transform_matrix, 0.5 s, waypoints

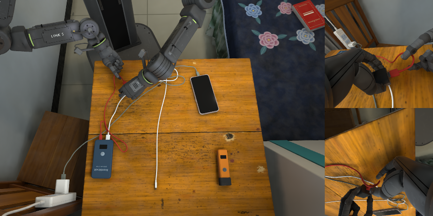R 355 -102 699, 97 16 -21, -23 16 -96, 13, tips 13 22 105, 13 57 106, 5 37 62, -8 34 55, -18 33 50. L 424 -89 697, -31 -16 -94, -28 96 -7, 29, tips 4 -14 104, 21 -55 105, 7 -57 106, -9 -36 47, -18 -35 43. Base. Camera 826 -118 1551, -31 13 -94, 40 91 0
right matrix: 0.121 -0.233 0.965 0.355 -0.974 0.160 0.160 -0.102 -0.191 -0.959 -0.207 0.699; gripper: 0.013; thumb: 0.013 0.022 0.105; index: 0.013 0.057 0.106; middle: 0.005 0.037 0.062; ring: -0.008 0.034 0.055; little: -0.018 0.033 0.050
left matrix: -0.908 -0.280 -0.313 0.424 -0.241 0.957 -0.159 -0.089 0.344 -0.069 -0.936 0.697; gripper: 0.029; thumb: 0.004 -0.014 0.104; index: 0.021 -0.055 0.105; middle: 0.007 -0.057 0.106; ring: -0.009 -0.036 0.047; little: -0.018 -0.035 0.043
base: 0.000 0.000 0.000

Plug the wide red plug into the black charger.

right matrix: 0.030 -0.514 0.857 0.302 -0.926 0.309 0.218 -0.117 -0.377 -0.800 -0.466 0.727; gripper: 0.029; thumb: 0.013 0.010 0.105; index: 0.013 0.068 0.105; little: -0.018 0.033 0.049
left matrix: -0.908 -0.280 -0.313 0.424 -0.241 0.957 -0.159 -0.089 0.344 -0.069 -0.937 0.697; gripper: 0.014; thumb: 0.013 -0.047 0.095; index: 0.018 -0.041 0.100; middle: 0.005 -0.041 0.099; little: -0.017 -0.034 0.043
